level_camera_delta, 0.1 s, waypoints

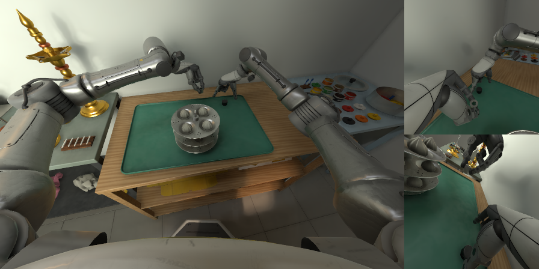R 127 454 645, 0 100 1, -97 0 25, 74, tips 9 -11 133, 17 111 135, 7 47 80, -11 44 71. L -7 351 560, 45 87 -21, -44 1 -90, 5, tips 16 -35 134, 17 -65 135, 7 -48 67, -12 -46 60. Camera 535, 0 78 63, 100 0 0

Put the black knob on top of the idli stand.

R510522529500508500499t500500500i500501500m500500499r500500499 L487459402499508500495t501487496i502512496m500500501r500500500
